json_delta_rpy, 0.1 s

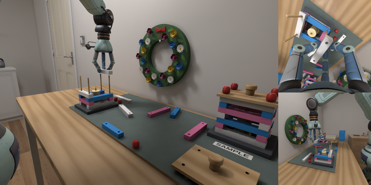R 469 182 192, -6 -1 -100, 100 2 -6, 23, tips 0 -22 147, 14 12 145, -14 12 145. Base. Camera 53 -525 283, 67 70 -25, 73 -69 1

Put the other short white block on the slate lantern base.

{"arm": {"position": {"x": -0.1, "y": -0.2, "z": -8.7}, "rotation": {"roll": -0.2, "pitch": 0.1, "yaw": -0.1}, "grip": 0.05}}
